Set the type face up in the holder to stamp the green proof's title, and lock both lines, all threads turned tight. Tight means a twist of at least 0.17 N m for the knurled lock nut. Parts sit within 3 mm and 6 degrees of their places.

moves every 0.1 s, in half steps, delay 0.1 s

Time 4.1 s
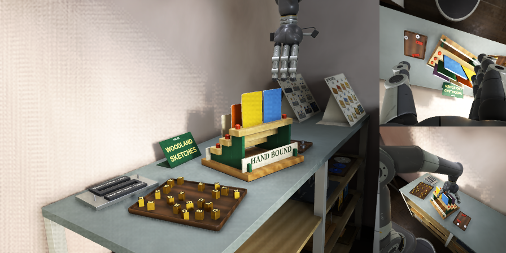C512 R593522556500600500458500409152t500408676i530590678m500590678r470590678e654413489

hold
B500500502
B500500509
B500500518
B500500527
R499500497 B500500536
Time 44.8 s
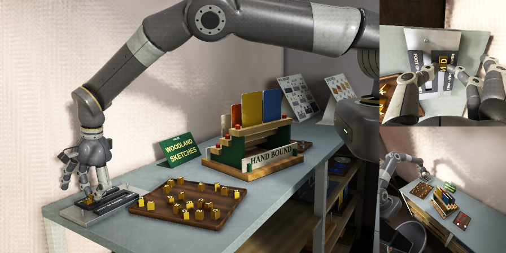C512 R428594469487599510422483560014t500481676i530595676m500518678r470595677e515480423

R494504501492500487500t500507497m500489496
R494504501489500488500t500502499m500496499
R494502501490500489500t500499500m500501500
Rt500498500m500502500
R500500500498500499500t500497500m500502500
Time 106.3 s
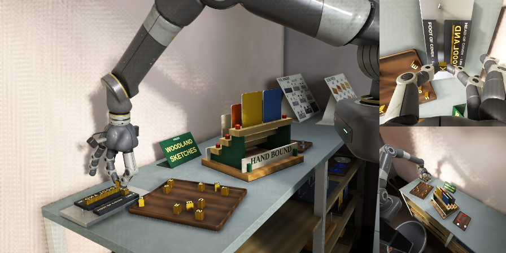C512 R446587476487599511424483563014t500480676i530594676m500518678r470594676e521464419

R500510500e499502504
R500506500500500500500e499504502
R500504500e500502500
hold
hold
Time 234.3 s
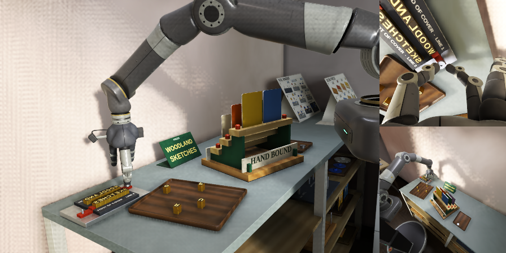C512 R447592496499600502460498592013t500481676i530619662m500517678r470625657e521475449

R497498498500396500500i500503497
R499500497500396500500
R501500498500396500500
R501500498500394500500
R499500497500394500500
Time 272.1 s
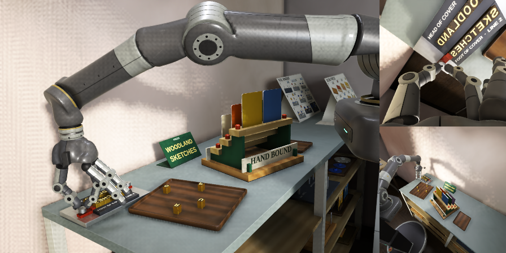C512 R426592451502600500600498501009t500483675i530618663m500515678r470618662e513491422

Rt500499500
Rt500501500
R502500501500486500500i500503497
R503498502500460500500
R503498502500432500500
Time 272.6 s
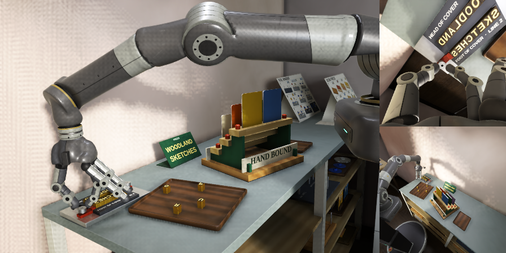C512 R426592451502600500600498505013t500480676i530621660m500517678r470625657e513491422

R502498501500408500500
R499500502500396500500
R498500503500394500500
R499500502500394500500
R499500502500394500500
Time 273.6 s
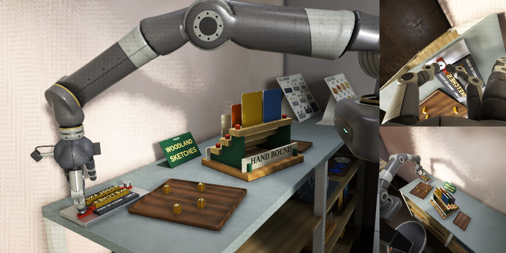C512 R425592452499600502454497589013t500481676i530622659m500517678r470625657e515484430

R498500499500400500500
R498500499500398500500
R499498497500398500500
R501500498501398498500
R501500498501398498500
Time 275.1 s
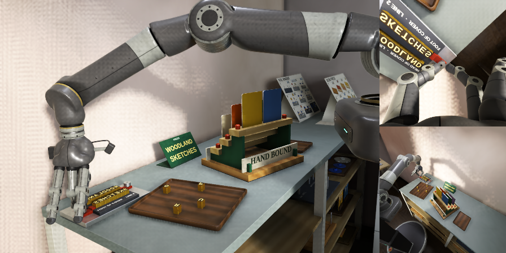C512 R426592450500600498515498401013t500481676i530622659m500517678r470625657e517486446

R501502503500424500500
R500502500500452500500i500503497m500496500
R499502497500486500500t500505500m500496500
R501502498500518500500t500505500m500496500
R499502497500546500500t500505500m500496500
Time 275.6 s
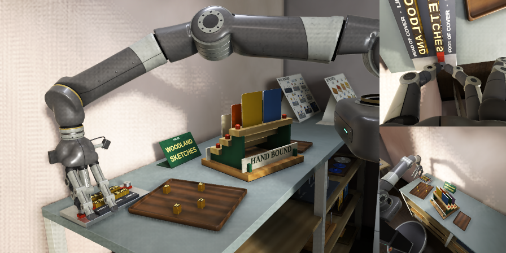C512 R426592451501600499567498426005t500485676i530621660m500513678r470625657e518489450

R501504496500574500500t500503500m500499500e494492484
R501504496498594499500t500504498i500503497m500494497r500499501e491484463
R499504497498604499500t500508497i500499501m500487495r500495504e493482457
R498504499500606500500t500510495i500495504m500484493r500491508
R498504499500604500500i500493506
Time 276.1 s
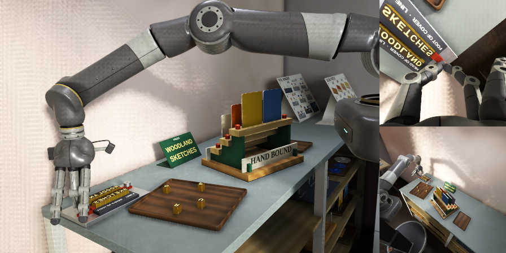C512 R426592451500600498503498400000t500488676i530620661m500511678r470623658e517486444

R497504501500602500500i500492506r500492506
R497504501500604500500i500493505r500492506
R497504501500604500500r500492506
R499504502499604502500i500499501r500492505
R499504502499602502500r500496503
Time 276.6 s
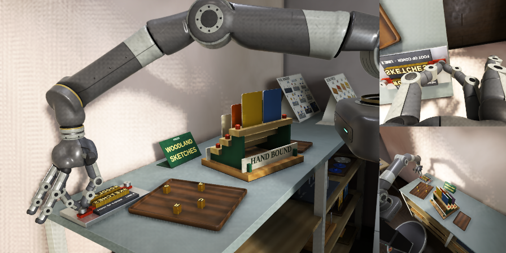C512 R425592451499600499418498442000t500487676i530607671m500511678r470611668e516484439

R499504502500602500500
R499504502500604500500r500498501
R499504502500604500500r500500499
R501504503500602500500
R501504503500602500500
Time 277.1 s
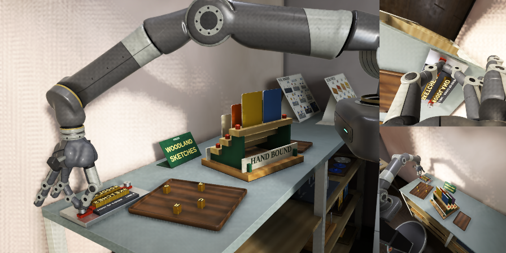C512 R425592451498600501407498535000t500487676i530608670m500511678r470603674e515484434

R501504503502606501500
R501504503502608501500
R502504501500608500500
R502504501500608500500
R502504501500608500500
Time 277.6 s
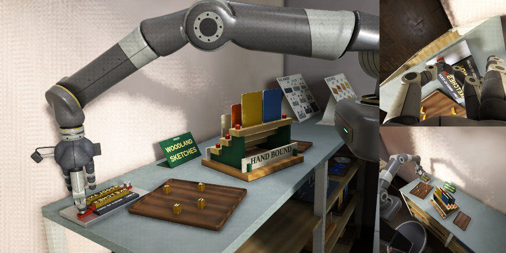C512 R426592452500600502479498598000t500487676i530608670m500511678r470602674e514485429

R502504501502608501500
R502504501500608500500
R503504499500608500500
R503504499501608498500
R501504498501606498500r500506497
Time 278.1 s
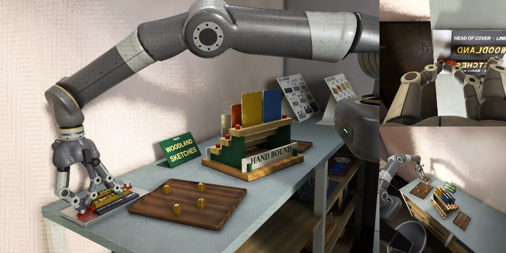C512 R426592452501600501579498561000t500487676i530608670m500511678r470602674e513489423

R503504499500590500500t500507497i500504497m500490495
R502504501500570500500t500499499i500511492m500499498r500511492
R500502500500540500500t500494500m500506500r500515489
R497498501t500493500i500509493m500507500
Rt500493501i500508493r500512490
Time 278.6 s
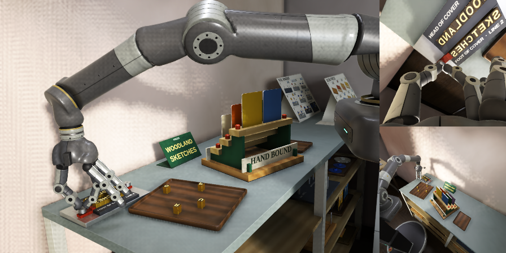C512 R426592451502600500600498504001t500487675i530617664m500511677r470612667e513490421

Rm500503500r500508493
Rt500499500
Ri500504496
R500498500500496500500
R501498503500472500500
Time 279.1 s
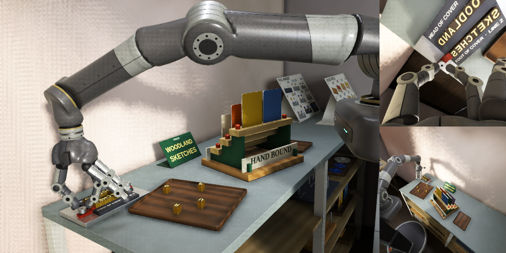C512 R426592451502600500600498503014t500480676i530622660m500517678r470625657e513491421

R501498503500444500500i500504496
R502498501500418500500
R502498501500402500500
R501498503500396500500i500503497
R499500504500394500500
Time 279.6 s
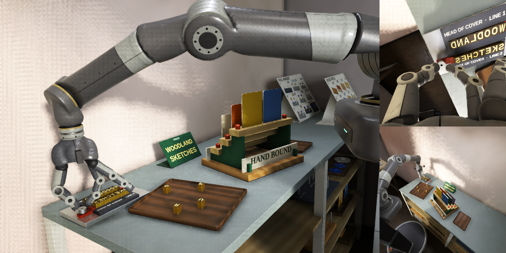C512 R426592452501600502575498567013t500481676i530622659m500517678r470625657e514488424

R499500502500394500500
R497500501500396500500i500503497
R496498499500394500500
R497500501500394500500
R500500500500396500500
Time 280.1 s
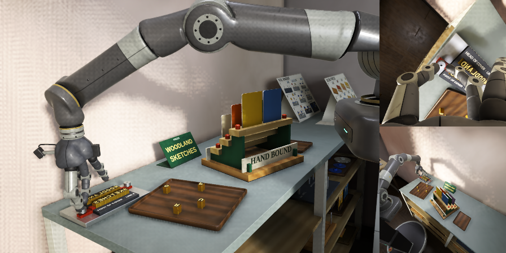C512 R426592452500600502492498600013t500481676i530621661m500517678r470625657e514485428

R498500499500398500500i500503497
R498500499500400500500
R498500499500400500500
R499500497500400500500i500503497
R499498497500400500500
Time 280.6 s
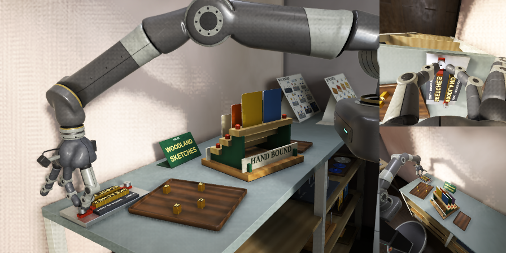C512 R425592452498600501412498548013t500481676i530619662m500517678r470625657e515483433

R501500498500400500500i500503497
R501500498500400500500i500503497
R501500498500398500500i500503497
R501500498500398500500i500503497
R501502498501400498500i500504496
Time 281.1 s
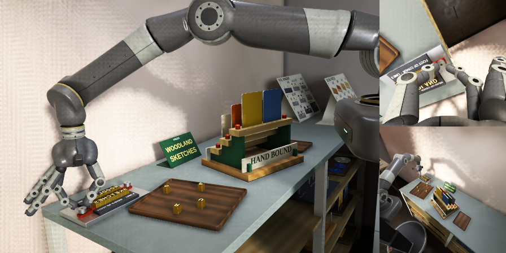C512 R425592451498600499417497445013t500481676i530616664m500517678r470625657e517483440

R501502498501400498500
R503502499500400500500i500506495
R503502499500406500500t500505500i500509492m500496500
R503502499500420500500
R503504499500444500500m500496500
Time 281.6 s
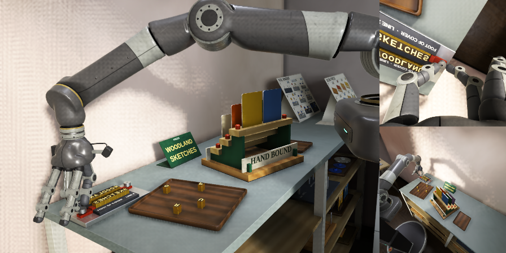C512 R426592451500600498487498401012t500481676i530617663m500517678r470625657e517485443

Rt500505500m500496500
R500500500500512500500t500505500m500496500
R498502499498542499500t500505500m500496500
R498502499498566499500t500503500m500499500
R498502499500586500500t500502499i500504496m500495498r500498502e496494481
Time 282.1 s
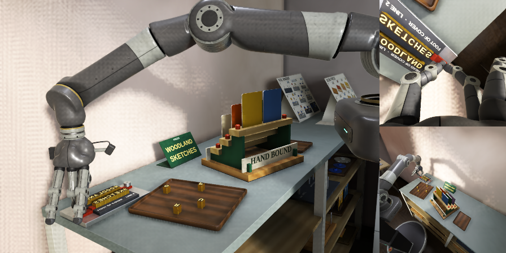C512 R426592451500600498497498400001t500488676i530619662m500512678r470625657e517486444

R498502499500598500500t500505497i500501499m500489495r500493506
R498502499500602500500t500508496i500496503m500486493
R499502502500602500500i500494504r500492506
R499502502500600500500i500494504r500492506
R499502502500600500500i500497502r500492506
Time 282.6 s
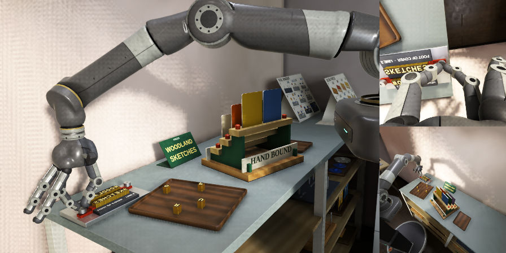C512 R425592451498600499414498449000t500488676i530610669m500511678r470617663e516484438

R499502502499600502500r500492505
R499502502501600503500i500502499r500492505
R498502503500602500500r500492505
R499502504500600500500r500492505
R501502503502602501500r500492505
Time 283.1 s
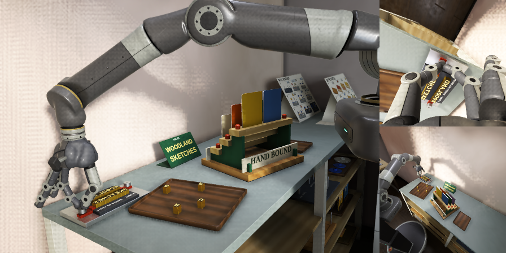C512 R425592451498600501406498534000t500488676i530607671m500511678r470606671e515484433

R501502503502604501500
R501502503500606500500
R501502503500606500500
R502502504502604501500
R503502502503604499500
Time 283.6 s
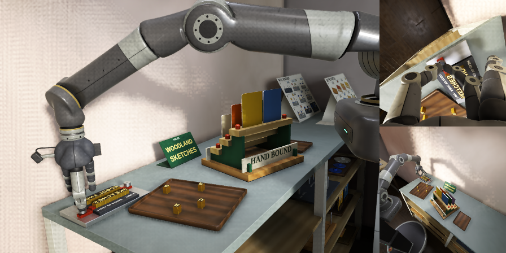C512 R426592452500600501478499598000t500487676i530608670m500511678r470598675e514486428

R502502501503606499500
R502502501500604500500r500501499
R503502502500588500500t500506497i500503497m500490495r500506496
R502502501501570498500t500499499i500510493m500499498r500517489
R500500500503540499500t500494500m500505500r500521486
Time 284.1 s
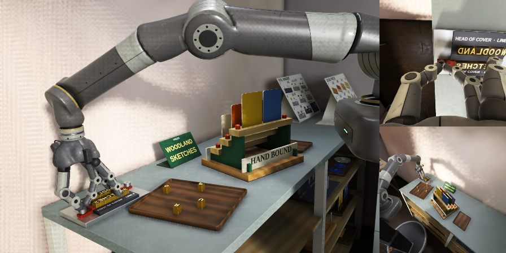C512 R426592452501600501568498574000t500487676i530608670m500511678r470599675e514488424

R497496501t500493501i500512491m500506501r500521485
R497496501500502500500t500493501i500509492m500506502
Rt500497501i500507494m500503501r500506495
Rt500499500
hold
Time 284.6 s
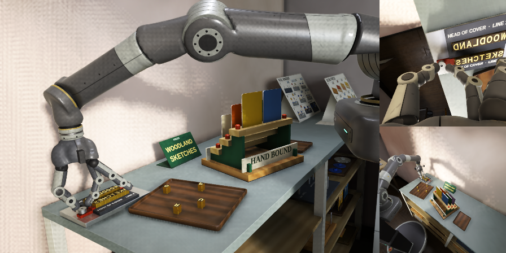C512 R426592452502600501580498560012t500481676i530623659m500517678r470624657e513490423

R501500498500496500500
R500500500500474500500
R501498503500446500500
R501498506500422500500
R501498503500406500500
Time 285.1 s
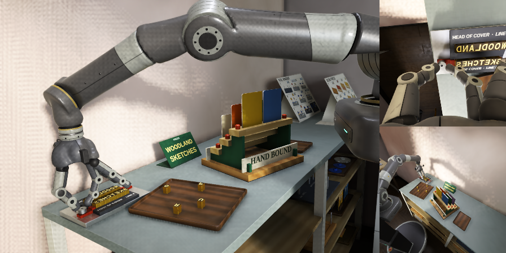C512 R426592452501600502560498580013t500481676i530625657m500517678r470625657e514488424

R499500502500398500500
R497500501500396500500
R497500501500398500500
R498498499500398500500
R498500499500396500500
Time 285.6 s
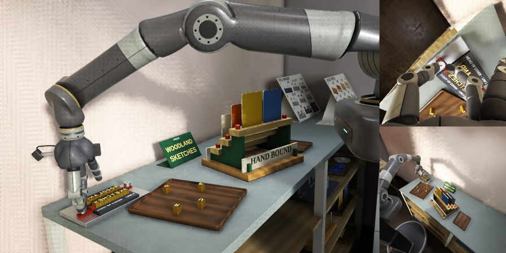C512 R425592452499600503476497597013t500481676i530625657m500517678r470625657e514485428

R499500497500396500500
R498500499500398500500
R498498499500398500500
R499500497500398500500
R499500497500398500500
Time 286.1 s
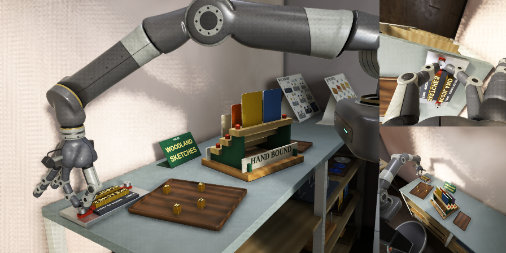C512 R425592452498600501405497532013t500481676i530625657m500517678r470625657e515483434

R501500498500398500500
R501500498500400500500
R501502498501400498500
R503504499501402498500
R502504497500404500500t500503500m500496500
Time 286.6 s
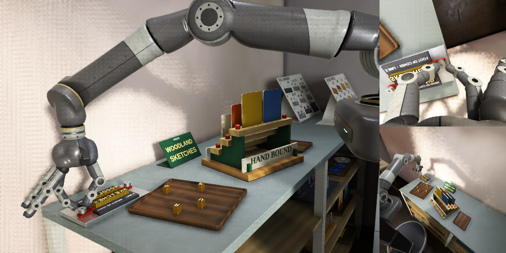C512 R425592451498600499421498439013t500481676i530625657m500517678r470625657e516484439

R501502498500414500500t500505500m500494500
R503502499500430500500t500505500
R501502498498462499500t500505500m500494500
R500500500498496499500t500505500m500494500
R500502500500530500500t500506500
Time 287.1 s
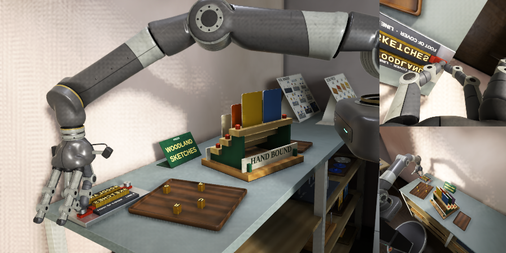C512 R426592451499600498479498402003t500485676i530625657m500511679r470625657e517485443

R500504500500556500500t500502500m500497499
R499504502500580500500t500503498i500499501m500493496r500499501
R499504502500596500500t500506496i500495504m500487493r500495504
R499504502500602500500t500509495i500491508m500484492r500492507
R499504502500602500500t500509496r500492506
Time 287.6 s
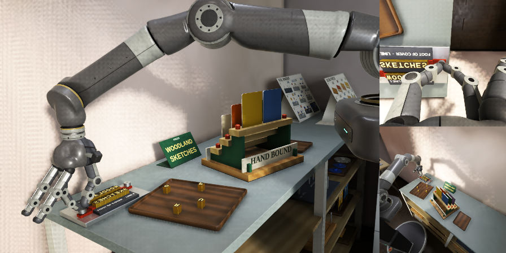C512 R425592451498600499423498436000t500487676i530622660m500509678r470622660e516484439

R501502503500602500500i500492506r500492506
R501502503500604500500i500492506r500492506
R501504503500604500500i500492506r500492505
R501504503500602500500i500492505r500492505
R501504503500602500500i500496503r500492505
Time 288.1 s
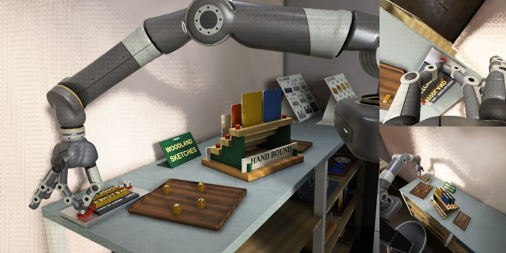C512 R425593451498600500404498528000t500487676i530610669m500509678r470609669e515484433

R501504503500604500500r500492505
R501504503500606500500i500498501r500492504
R502504501501606498500i500500499r500496502
R502504501501606498500r500497501
R502504501502606501500r500497501
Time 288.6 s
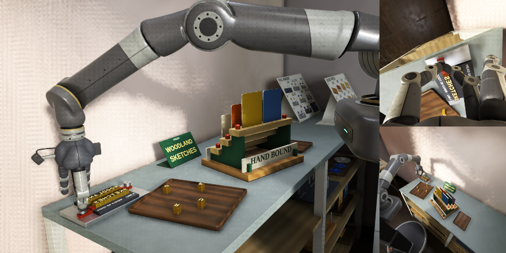C512 R426593452500600502472498596000t500487676i530602674m500509678r470599675e514486428

R502504501502606501500
R502504501500594500500t500506497i500506497m500488494r500503498
R502504501500574500500t500500499i500512492m500498498r500516491
R500500500501546498500t500495500i500519486m500506499r500523486
R497498498t500494500i500513490m500508500r500517489
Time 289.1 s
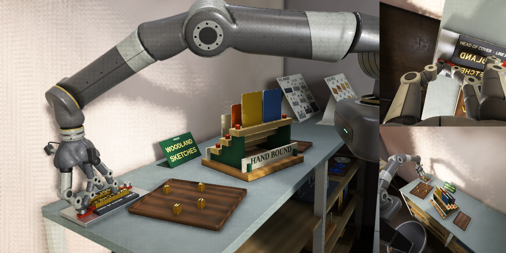C512 R426593452501600502553498585000t500487675i530609669m500509678r470606671e514488425

R497498498t500494501i500509493m500509501r500515489
Ri500507494m500505501
Rm500501500
R500498500
hold
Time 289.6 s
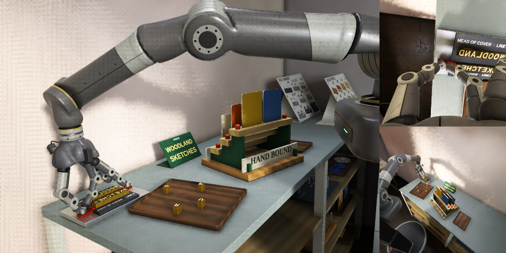C512 R426592452502600502556497583013t500481676i530623658m500517678r470624657e514489424

R500498500499478502500
R501498503500448500500
R499498504502422501500
R499500502500404500500i500502498
R497500501500396500500
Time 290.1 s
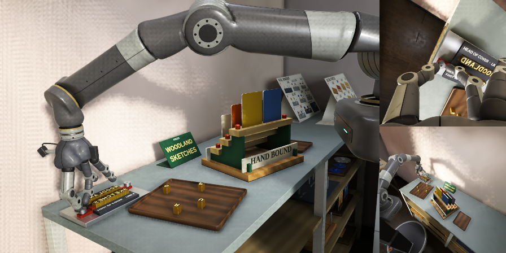C512 R426592452500600503503497600013t500481676i530623658m500517678r470625657e514486427

R497500501500392500500
R500500500500394500500
R499500497500398500500
R498500499500400500500
R498502499500398500500
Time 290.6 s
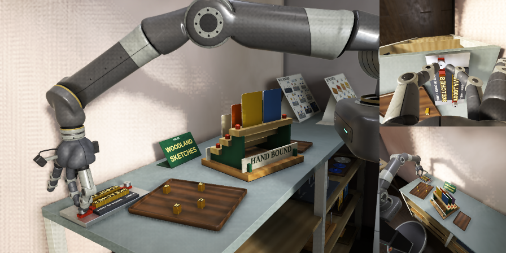C512 R425592452498600502417497556013t500481676i530623659m500517678r470625657e515484432

R498502499500402500500t500505500i500502498m500495500
R499502497500418500500
R501502498500438500500t500506500
Rt500506500m500495500
R499502502500504500500t500506500m500495500
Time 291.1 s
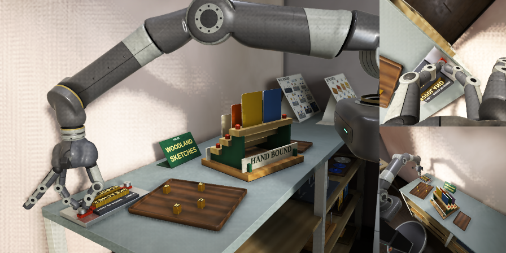C512 R425592451497600500400497493003t500486676i530622659m500512678r470625657e516483436

R499504502500532500500t500506499m500495500
R499504502500556500500t500505498i500502498m500494498r500499501
R499504502500580500500t500515493i500499500m500479489r500496504
R499504502500596500500t500524486i500496503m500465478r500493506
R501504503500604500500t500528484i500493505m500460473r500492507
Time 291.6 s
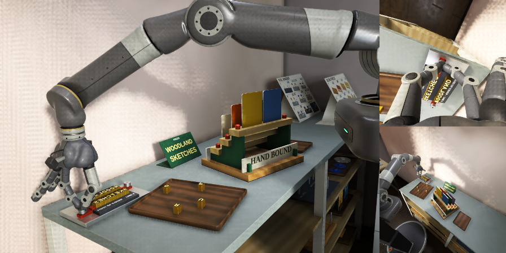C512 R425592452498600501408498540000t500487677i530619662m500510679r470623659e515484434

R501504503500608500500i500494504r500490507
R502504501500608500500i500496503r500493505
R502504501502606501500i500499500r500494504
R502504501502608501500i500501499r500492505
R502504501500608500500
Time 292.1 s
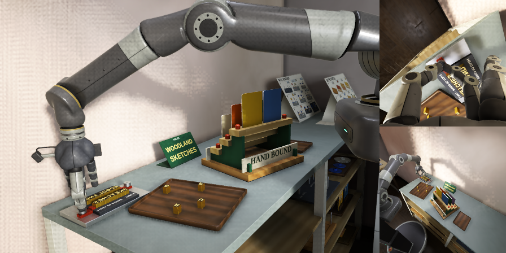C512 R426592452499600502485498599000t500487676i530606671m500510679r470610669e514485428

R502504501500602500500i500503498r500494504
R500504500500594500500r500495503
R499504502500580500500
R502504501501564498500r500499500
R503504499501542498500r500499500
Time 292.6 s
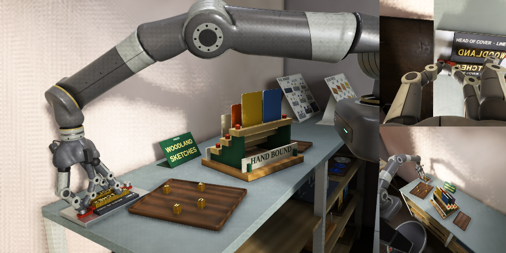C512 R426592452501600501563498577000t500488676i530605673m500510678r470601674e514488425

Rr500499500
Rr500497501
Rr500496502
R502502501500504500500
R502502501500516500500r500496502
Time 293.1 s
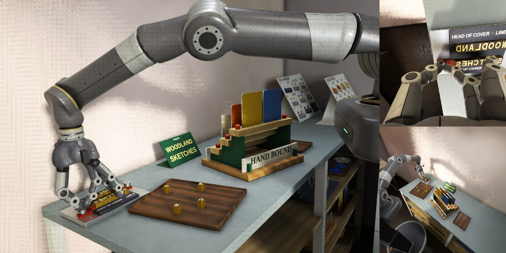C512 R426593452502600501572498570000t500488676i530605672m500510678r470598675e514489424

R502502501500532500500
R502502501501538498500
R502502501501538498500
R501502503502526501500
R501502503502512501500
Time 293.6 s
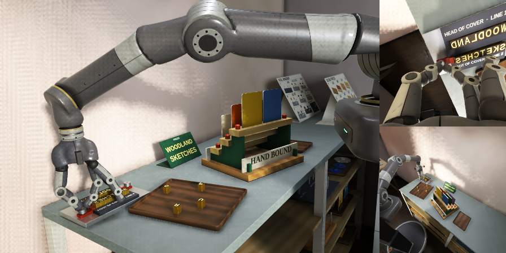C512 R426593451502600501587498549000t500488676i530605672m500510678r470595676e513490423

R501502503500506500500
hold
hold
R501502503501516498500
R501502503501532498500
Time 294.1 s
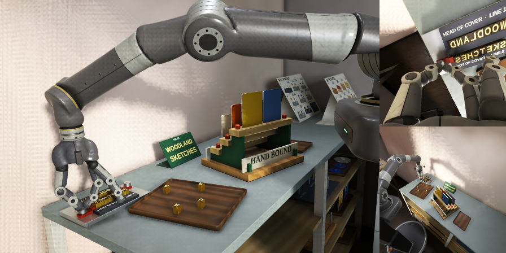C512 R426592451502600501590498544000t500488676i530605672m500510679r470595676e513490422

R501504503500540500500
R502504501500538500500
R503504499500528500500
hold
hold
